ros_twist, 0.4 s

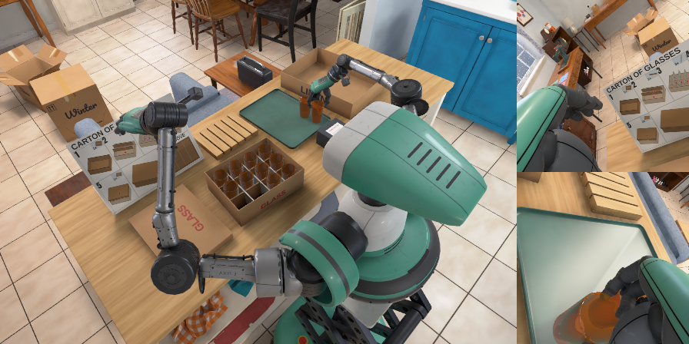R 591 -467 95, -1 -1 -100, 67 74 -1, 32, tips 15 14 124, 15 78 125, 6 44 71, -10 41 63, -21 39 57. L 526 307 455, 27 5 -96, -95 -17 -27, 96, tips 15 12 123, 21 -106 124, 4 -106 125, -13 -107 122, -28 -104 102. Base. Camera -150 498 1029, 51 -41 -75, -67 -74 -5

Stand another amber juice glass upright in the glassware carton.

right_twist: {linear: {x: 0.000, y: 0.004, z: 0.158}, angular: {x: 0.00, y: 0.00, z: 0.00}}
right_gripper: {position: 0.017}
right_thumb: {thumb_x: 0.001, thumb_y: 0.006, thumb_z: 0.000}
right_index: {index_x: 0.000, index_y: -0.006, index_z: 0.000}
right_middle: {middle_x: 0.000, middle_y: 0.000, middle_z: -0.012}
right_ring: {ring_x: 0.000, ring_y: 0.000, ring_z: -0.008}
right_little: {little_x: 0.002, little_y: 0.000, little_z: -0.006}
left_twist: {linear: {x: 0.000, y: 0.000, z: 0.000}, angular: {x: 0.00, y: 0.00, z: 0.00}}
left_gripper: {position: 0.096}
left_thumb: {thumb_x: 0.000, thumb_y: 0.000, thumb_z: 0.000}
left_index: {index_x: 0.000, index_y: 0.000, index_z: 0.000}
left_middle: {middle_x: 0.000, middle_y: 0.000, middle_z: 0.000}
left_ring: {ring_x: 0.000, ring_y: 0.000, ring_z: 0.000}
left_little: {little_x: 0.000, little_y: 0.000, little_z: 0.000}
cmd_vel: {linear: {x: 0.000, y: 0.000}, angular: {z: 0.000}}
